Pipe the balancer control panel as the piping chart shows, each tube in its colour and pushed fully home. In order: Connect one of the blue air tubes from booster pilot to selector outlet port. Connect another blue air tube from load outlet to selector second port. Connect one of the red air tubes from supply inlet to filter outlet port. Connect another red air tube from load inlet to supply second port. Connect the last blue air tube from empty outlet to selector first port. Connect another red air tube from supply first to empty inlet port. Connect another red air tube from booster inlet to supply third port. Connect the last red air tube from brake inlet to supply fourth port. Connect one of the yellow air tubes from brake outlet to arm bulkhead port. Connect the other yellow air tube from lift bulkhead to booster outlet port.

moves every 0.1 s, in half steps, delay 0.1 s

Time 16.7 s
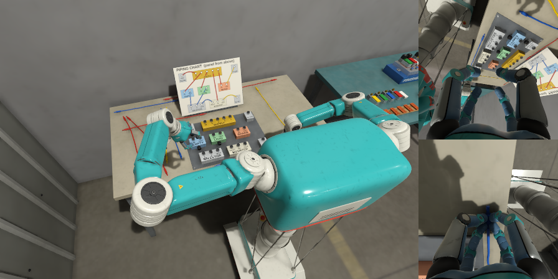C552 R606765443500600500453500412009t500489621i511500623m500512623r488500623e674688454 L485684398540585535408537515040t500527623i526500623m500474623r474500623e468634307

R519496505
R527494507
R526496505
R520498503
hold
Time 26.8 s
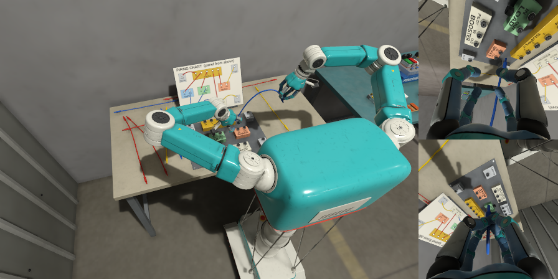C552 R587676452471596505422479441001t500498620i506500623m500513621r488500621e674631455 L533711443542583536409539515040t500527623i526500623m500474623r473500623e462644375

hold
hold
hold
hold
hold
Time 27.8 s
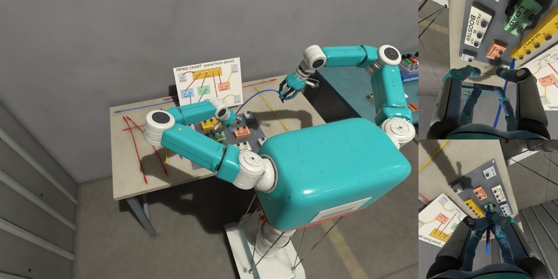C552 R587676452471596505422479441001t500498620i506500623m500513621r488500621e674631455 L533711443542583536409539515040t500527623i526500623m500474623r473500623e462644375

hold
hold
hold
hold
hold
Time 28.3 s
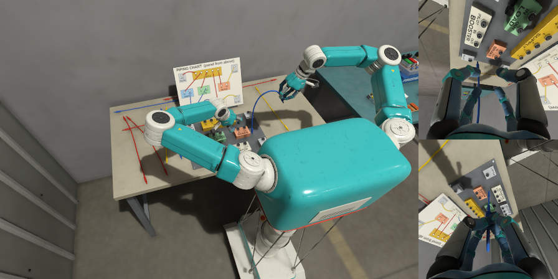C552 R587676452471596505422479441001t500498620i506500623m500513621r488500621e674631455 L533711443542583536409539515040t500527623i526500623m500474623r473500623e462644375

hold
hold
hold
hold
hold
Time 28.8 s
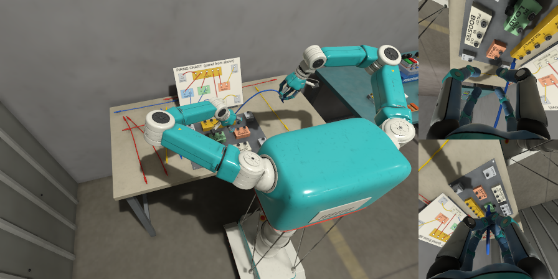C552 R587676452471596505422479441001t500498620i506500623m500513621r488500621e674631455 L533711443542583536409539515040t500527623i526500623m500474623r473500623e462644375

hold
hold
hold
hold
hold
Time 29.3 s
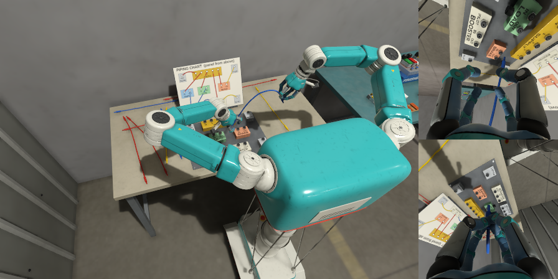C552 R587676452471596505422479441001t500498620i506500623m500513621r488500621e674631455 L533711443542583536409539515040t500527623i526500623m500474623r473500623e462644375

hold
hold
hold
hold
hold
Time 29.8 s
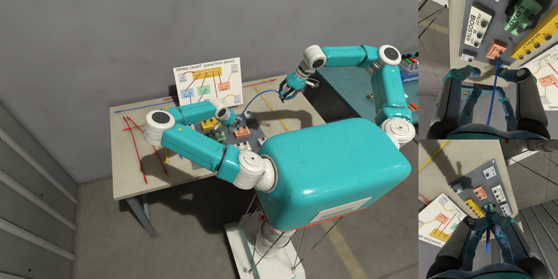C552 R587676452471596505422479441001t500498620i506500623m500513621r488500621e674631455 L533711443542583536409539515040t500527623i526500623m500474623r473500623e462644375

hold
hold
hold
hold
hold
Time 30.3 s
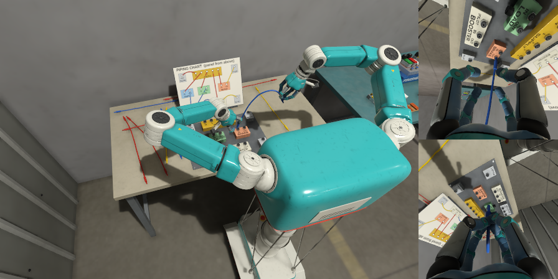C552 R587676452471596505422479441001t500498620i506500623m500513621r488500621e674631455 L533711443542583536409539515040t500527623i526500623m500474623r473500623e462644375

hold
hold
hold
hold
hold
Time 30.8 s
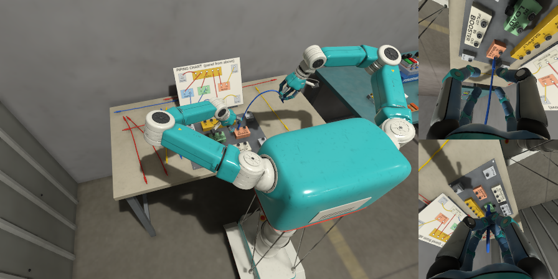C552 R587676452471596505422479441001t500498620i506500623m500513621r488500621e674631455 L533711443542583536409539515040t500527623i526500623m500474623r473500623e462644375

hold
hold
hold
hold
hold
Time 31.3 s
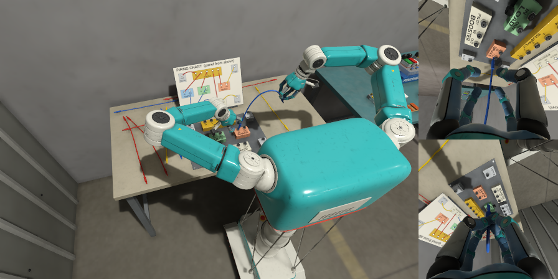C552 R587676452471596505422479441001t500498620i506500623m500513621r488500621e674631455 L533711443542583536409539515040t500527623i526500623m500474623r473500623e462644375

hold
hold
hold
hold
hold
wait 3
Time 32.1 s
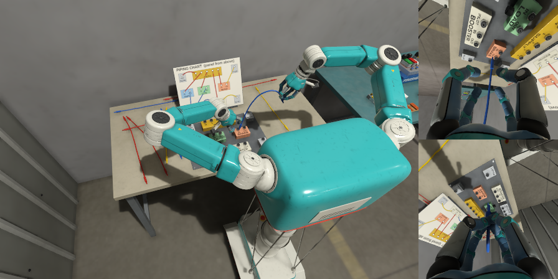C552 R587676452471596505422479441001t500498620i506500623m500513621r488500621e674631455 L533711443542583536409539515040t500527623i526500623m500474623r473500623e462644375

hold
hold
hold
hold
hold
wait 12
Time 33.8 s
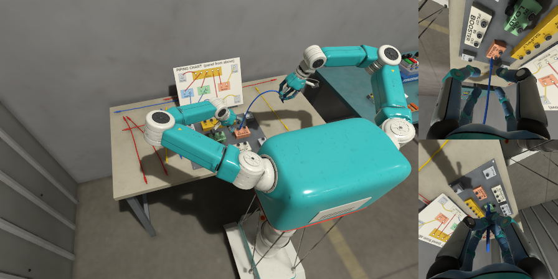C552 R587676452471596505422479441001t500498620i506500623m500513621r488500621e674631455 L533711443542583536409539515040t500527623i527500623m500474623r473500623e462644375

hold
hold
hold
hold
hold
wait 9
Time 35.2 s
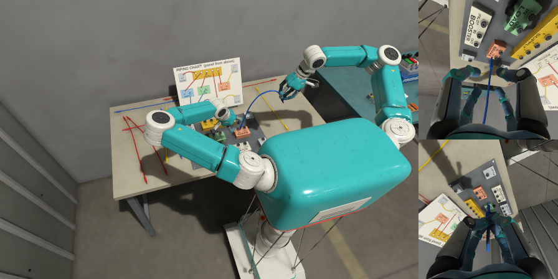C552 R587676452471596505422479441001t500498620i506500623m500513621r488500621e674631455 L533711443542583536409539515040t500527623i526500623m500474623r473500623e462644375

hold
hold
hold
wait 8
L508518508502498501500t500498500i499500500m500501500r501500500
L516544519505496505500t500493498i489500496m500511496r511500496
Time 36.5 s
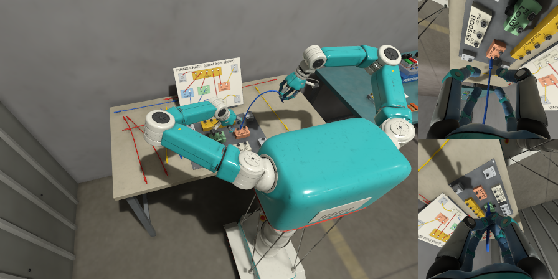C552 R587676452471596505422479441001t500498620i506500623m500513621r488500621e674631455 L534711443542583537409539515040t500527623i526500623m500474623r473500623e462645376

L524566527506496508500t500498500i497500500m500503500r503500500
L530574533506494508500t500494498i490500497m500510497r510500497
L541570540506494508500t500485494i479500490m500521490r521500490
L547554546504494507500t500498499i497500499m500503499r503500499
L541530538t500506503i509500504m500491504r491500504
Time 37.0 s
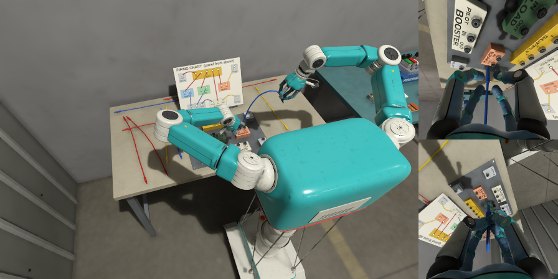C552 R587676452471596505422480441001t500498620i506500623m500513621r488500621e674631455 L542729452535584542406533512011t500514619i510500617m500490617r490500617e470658392

L528512525
L514500510502500501500
Lm500496501
hold
Li501500500
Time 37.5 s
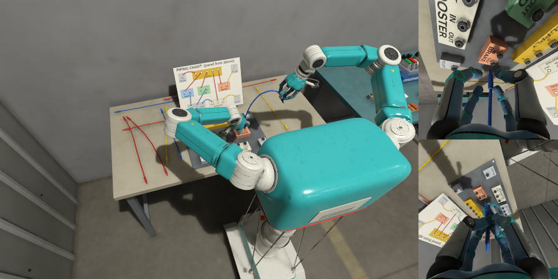C552 R587676452471596505422479441001t500498620i506500623m500513621r488500621e674631455 L547732457534584543406532512033t500523623i523500623m500477623r477500623e473660396

Lr499500500
hold
hold
hold
L501498498
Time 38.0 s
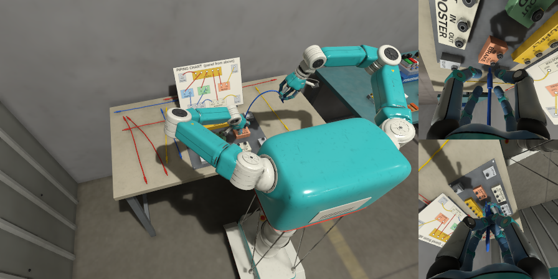C552 R587676452471596505422479441001t500498620i506500623m500513621r488500621e674631455 L547732457534584543406532512033t500524623i523500623m500477623r476500623e473660396

hold
hold
hold
hold
hold
